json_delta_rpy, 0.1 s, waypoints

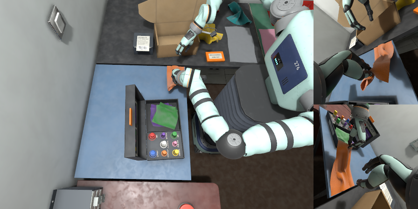R 443 -215 161, 8 5 -100, 82 57 9, 29, tips 13 19 104, 18 60 105, 3 60 105. L 482 -69 113, 0 0 -100, -46 89 0, 0, tips 11 -31 104, 18 -40 105, 4 -33 103. Base. Camera 601 379 870, -2 -39 -92, -100 1 2

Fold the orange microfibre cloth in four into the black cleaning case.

{"right": {"position": {"x": 0.2, "y": -0.4, "z": 0.4}, "thumb": {"thumb_x": -0.6, "thumb_y": -0.8, "thumb_z": 0.2}, "middle": {"middle_x": 0.3, "middle_y": 0.5, "middle_z": -0.4}}, "left": {"position": {"x": 12.2, "y": -12.8, "z": 37.2}, "grip": 0.01, "thumb": {"thumb_x": 4.2, "thumb_y": -24.9, "thumb_z": -11.2}, "index": {"index_x": -2.4, "index_y": 15.8, "index_z": -8.1}, "middle": {"middle_x": 0.2, "middle_y": 3.3, "middle_z": -1.5}}, "base": {"forward": -1.0, "left": 0.0, "turn_left": 0.0}}
